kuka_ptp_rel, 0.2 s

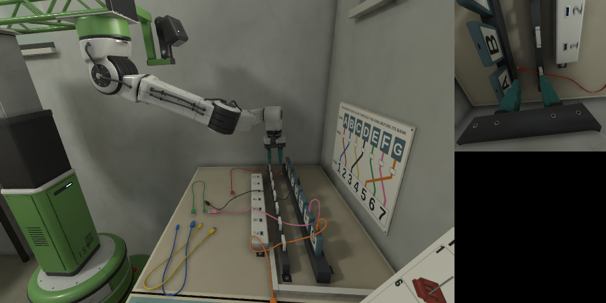R joints 8 66 -93 78 65 -81 -19, 876 269 94, 4 1 -100, -100 -3 -4, 40. Torso joints 505. Base. Camera 751 -680 514, -10 93 -36, 99 9 -6

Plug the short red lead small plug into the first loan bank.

PTP_REL {A1 -0.62, A2 -1.26, A3 1.85, A4 -0.50, A5 -2.48, A6 -1.97, A7 14.64}
